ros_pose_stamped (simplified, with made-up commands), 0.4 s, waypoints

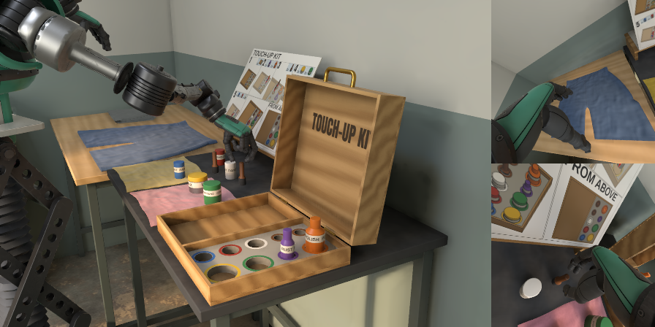R 531 -345 86, 1 0 -100, 52 -85 0, 30, tips 15 24 124, 24 68 125, 6 69 125, -10 40 66, -22 39 60. L 479 287 383, 0 0 -100, -100 1 0, 96, tips 15 12 123, 21 -106 124, 4 -106 125, -13 -107 122, -28 -104 102. Base. Camera -451 -1261 509, 70 64 -31, 66 -75 -3
right_pose: {position: {x: 0.5314, y: -0.3449, z: 0.0859}, orientation: {x: 0.963, y: 0.271, z: 0.004, w: 0.001}}
right_gripper: {position: 0.0299}
right_thumb: {thumb_x: 0.0150, thumb_y: 0.0238, thumb_z: 0.1244}
right_index: {index_x: 0.0235, index_y: 0.0684, index_z: 0.1253}
right_middle: {middle_x: 0.0063, middle_y: 0.0689, middle_z: 0.1254}
right_ring: {ring_x: -0.0102, ring_y: 0.0404, ring_z: 0.0661}
right_little: {little_x: -0.0216, little_y: 0.0393, little_z: 0.0599}
left_pose: {position: {x: 0.4790, y: 0.2871, z: 0.3834}, orientation: {x: 0.704, y: -0.711, z: 0.000, w: 0.000}}
left_gripper: {position: 0.0960}
left_thumb: {thumb_x: 0.0151, thumb_y: 0.0120, thumb_z: 0.1231}
left_index: {index_x: 0.0211, index_y: -0.1056, index_z: 0.1242}
left_middle: {middle_x: 0.0040, middle_y: -0.1062, middle_z: 0.1253}
left_ring: {ring_x: -0.0126, ring_y: -0.1069, ring_z: 0.1215}
left_little: {little_x: -0.0281, little_y: -0.1044, little_z: 0.1022}
base: {forward: 0.0000, left: 0.0000, turn_left: 0.000}

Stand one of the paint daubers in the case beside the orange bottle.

right_pose: {position: {x: 0.5343, y: -0.3458, z: 0.0541}, orientation: {x: 0.963, y: 0.271, z: 0.005, w: 0.001}}
right_gripper: {position: 0.0281}
right_thumb: {thumb_x: 0.0150, thumb_y: 0.0248, thumb_z: 0.1244}
right_index: {index_x: 0.0235, index_y: 0.0685, index_z: 0.1253}
right_middle: {middle_x: 0.0063, middle_y: 0.0679, middle_z: 0.1254}
right_ring: {ring_x: -0.0102, ring_y: 0.0404, ring_z: 0.0666}
right_little: {little_x: -0.0206, little_y: 0.0393, little_z: 0.0599}
left_pose: {position: {x: 0.4790, y: 0.2870, z: 0.3834}, orientation: {x: 0.704, y: -0.711, z: 0.000, w: 0.000}}
base: {forward: 0.0000, left: 0.0001, turn_left: 0.000}
